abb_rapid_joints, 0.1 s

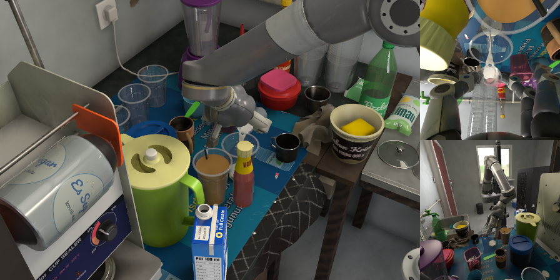R joints -86 47 7 85 -69 71 11, 221 631 166, 59 0 -81, 0 100 0, 41, tips 0 -34 175, 30 94 177, 0 30 177, -30 94 177. Torso joints 776. Camera -545 220 900, 61 41 -67, 54 -84 -3
MoveAbsJ [-85.9,46.8,6.5,84.6,-68.7,71.0,10.6], vmax, fine, tool0;
g_MoveTo 40.5;
Set_thumb [0.0,-34.2,175.5];
Set_index [30.3,94.2,176.6];
Set_middle [0.0,29.6,177.5];
Set_ring [-30.3,94.3,176.6];
Set_torso [775.6];

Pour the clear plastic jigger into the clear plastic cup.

MoveAbsJ [-91.4,48.4,2.6,84.3,-74.1,74.8,14.3], vmax, fine, tool0;
g_MoveTo 25.6;
Set_thumb [0.0,-26.0,173.6];
Set_index [30.3,94.0,176.7];
Set_middle [0.0,17.7,173.6];
Set_ring [-30.3,94.1,176.7];
